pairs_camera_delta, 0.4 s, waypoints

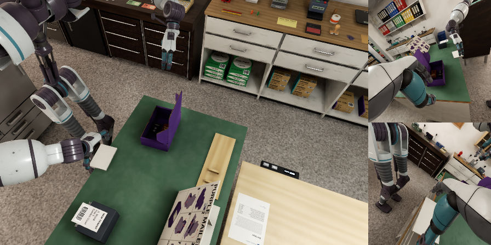R -417 140 1120, -3 59 81, 27 -77 57, 119, tips 22 -25 145, 30 141 147, 6 141 148. L -98 -305 1213, -17 69 70, -8 -72 69, 37, tips 19 -26 153, 30 -84 155, 6 -84 155. Base. Camera 1879, 3 -59 -81

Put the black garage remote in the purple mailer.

R: position x=-1 y=+5 z=+9 rotation rx=+0.1 ry=-0.1 rz=+0.1 thumb thumb_x=+0 thumb_y=+0 thumb_z=+0 index index_x=+0 index_y=+0 index_z=+0 middle middle_x=+0 middle_y=+0 middle_z=+1 | L: position x=+0 y=+0 z=+0 grip=-1 thumb thumb_x=+0 thumb_y=+0 thumb_z=+0 index index_x=+0 index_y=+1 index_z=+0 | base forward=+0 left=+0 turn_left=+0.0
